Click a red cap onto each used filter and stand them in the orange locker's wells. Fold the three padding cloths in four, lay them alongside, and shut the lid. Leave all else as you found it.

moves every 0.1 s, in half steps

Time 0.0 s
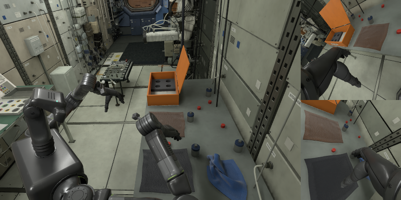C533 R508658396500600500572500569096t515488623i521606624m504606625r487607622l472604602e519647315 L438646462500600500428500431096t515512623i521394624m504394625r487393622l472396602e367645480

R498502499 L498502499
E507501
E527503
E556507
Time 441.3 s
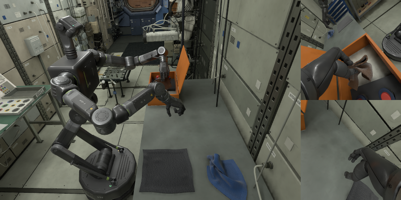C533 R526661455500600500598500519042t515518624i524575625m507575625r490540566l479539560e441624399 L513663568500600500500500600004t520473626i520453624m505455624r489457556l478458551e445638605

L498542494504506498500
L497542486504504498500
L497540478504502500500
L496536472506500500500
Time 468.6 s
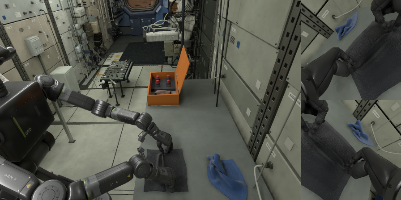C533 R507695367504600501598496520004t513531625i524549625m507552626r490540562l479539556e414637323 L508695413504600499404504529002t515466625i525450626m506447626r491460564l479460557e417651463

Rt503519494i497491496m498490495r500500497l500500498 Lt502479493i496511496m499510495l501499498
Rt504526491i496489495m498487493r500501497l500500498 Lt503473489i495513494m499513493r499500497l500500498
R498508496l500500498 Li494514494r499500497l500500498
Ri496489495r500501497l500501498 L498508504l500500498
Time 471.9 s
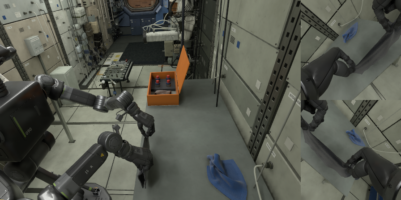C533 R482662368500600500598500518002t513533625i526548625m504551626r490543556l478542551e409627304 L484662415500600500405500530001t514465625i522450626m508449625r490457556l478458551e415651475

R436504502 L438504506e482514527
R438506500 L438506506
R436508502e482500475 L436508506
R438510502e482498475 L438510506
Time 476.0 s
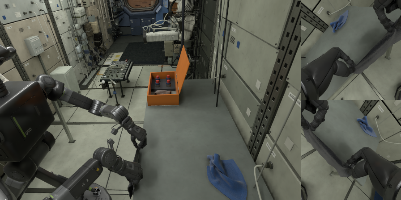C533 R471686369490600501598509518002t513533625i526549625m505551626r490543556l478542551e403636301 L474686416491600501405492530001t514465625i522450626m508449625r490457556l478458551e405661479

R544506495500500506500 L542506501500500506500
R544506495501500508500 L544504501501500508500
R544506495499500508500 L544504501501500508500
R544504495499500508500 L544504499501500508500
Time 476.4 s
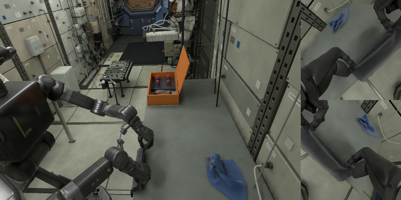C533 R479687368485599501597515518002t513533625i526549625m505550625r490543556l478542551e407635306 L482687416486599501406486530001t514465625i522450626m508449625r490457556l478458551e410657474

R544504495500500506500 L544504499502500506500
R544504493500500506500 L542504501502500506500
R542506493500500506500 L542504501500500506500
R542504495498500506500 L544504501500502506500
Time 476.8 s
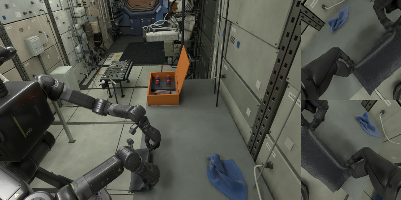C533 R487687368480598502596519518002t513533625i526549625m505550625r490543556l478542551e411634313 L490687415481598501406481530001t514465625i522450626m508449625r490457556l478458551e416652468

R544504495498500506500 L544504501500500506500
R544504495500500506500 L544504501500500506500
R544506493500500506500 L542504501500500506500
R540504493498500506500 L540504501502500506500
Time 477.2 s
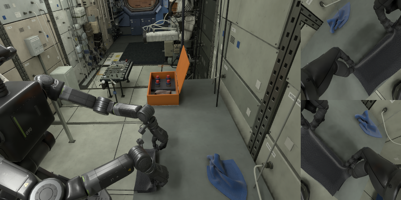C533 R496688367475597502595524518002t513533625i526549625m505550625r490543556l478542551e416632323 L499688415476597501408476530001t514465625i522450626m508449625r490457556l478458551e421645461

R536504495498500506500 L536504499502500504500
R528504496 L528504500500500504500
R520502495500500502500 L520502503
R508502495
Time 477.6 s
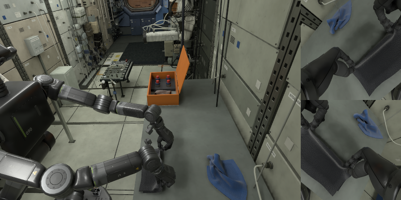C533 R502689367472596502594527518002t513533625i526549625m505550625r490543556l478542551e419628333 L505688414472596501408473530001t514465625i522450626m508449625r490457556l478458551e425637454

hold
hold
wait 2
Rt504522492i496492497m501491495r500500501 Lt503477491i499512495m497508495r499500501
Rt503508497i498504500m502504499r500500503l501499503 Lt502492496i502498499m498496498r500501504l501501503
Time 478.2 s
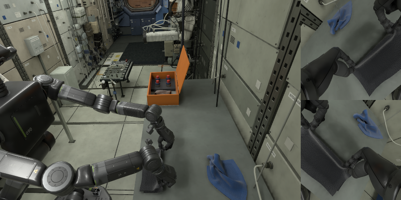C533 R502689367472596502594527518002t514533625i526549625m505550626r490543556l478542551e420628334 L506688414473596501408474530001t514465625i522450626m507449625r490457556l478458551e425637453

Rt502492500i498519501m501518500r500496506l501497505 Lt501509499i502482501m500482500r500502508l501503505
Rt501485500i499522500m500520499r500496506l500498504 Lt501515499i501478500m500479500r500501506l500502504
R498500500i500521499m500519500r500498506 Lt500519500i500480499m500481500
Rm500509500r500501504l500500502 Lt500510500i499489499m499492500r500500502l500500502
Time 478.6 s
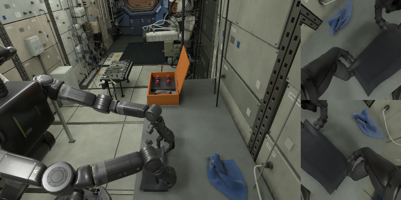C533 R502689366472596502594527518033t515522624i524570626m506571625r490539563l478539556e420628334 L506688415473596502408473530034t515478624i525430626m506428625r490459563l478461556e425637454

Rr500501503 Lm500498500r500500502
Li500499500r500500502
Rl501500502 Ll501500502
Lr500501501
Lt500499500r500501501
Rl500500501 Ll500500501
hold
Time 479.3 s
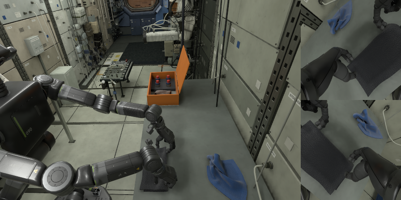C533 R503689367472596502594527518040t515519624i524574626m506574625r490540566l479539559e420628334 L506688415473596502408474530040t515481624i524426625m506426625r490460566l479461560e425637454

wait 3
R500490500500500498500t500495500i500506500m500506500 L498494500
R500476500500500494500t500491500i500509500m500510500 L500488500500500498500
R500458504499500490500 L502478500500500496500
R499448508499498488500e500480468 L502472500500500494500
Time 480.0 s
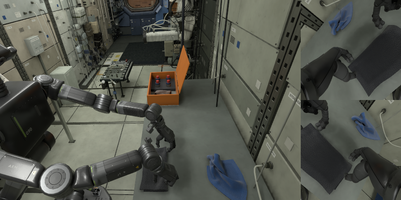C533 R503685367475597501595524518055t515512624i524582626m506582625r490540566l479539559e419627331 L506686414474597502408475530040t515480624i524426625m506426625r490460566l479461560e425636454

R495452512501488488500m500501500 L500464502500500494500
R489466517501478488500 L499464508500500494500
R485480517503468490500 L497466516500500494500
R485486519503464490500 L496470524500500494500
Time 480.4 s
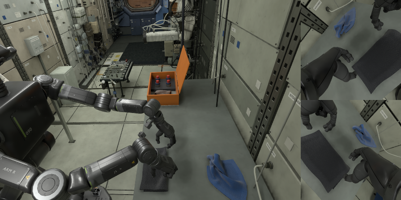C533 R502677370483599499594516531058t515510624i524583626m506584625r490540566l479539559e418626325 L507679416478598502407479530040t515480624i524426625m506426625r490460566l479461560e425637458

R483488519503462490500 L492474529499500492500
R481488521503462490500 L488476533499500490500
R481488521503462490500 L488478535499500490500
R482488523505462490500 L489482537499500492500
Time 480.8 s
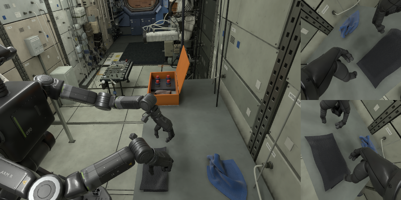C533 R499674373491600498584509554058t515510624i524583626m506584625r490540566l479539559e417627321 L506674422484599501406485530040t515480624i524426625m506426625r490460566l479461560e423640466

R481490521505462490500 L489482537500500494500e493502541
R481494521503462490500 L488484535500500494500
R484496523503464490500 L490482535500500494500
R484496523503462492500 L488482535500500494500
